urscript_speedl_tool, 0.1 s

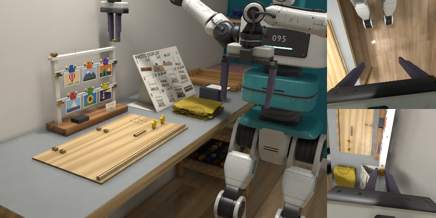R -220 226 1695, 0 100 0, -85 0 53, 27. L 259 311 1054, 0 100 0, 85 0 -53, 128. Base. Camera 574, 1 31 95, 100 -3 0

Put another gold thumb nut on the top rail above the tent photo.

speedl(in_tool([0.014, -0.006, 0.002, -0.08, -0.04, 0.09]), a=5) # right
rq_move(255) # right
speedl(in_tool([0.000, 0.000, 0.000, 0.00, 0.00, 0.00]), a=5) # left
rq_move(0) # left
set_base([0.000, 0.000, 0.00])
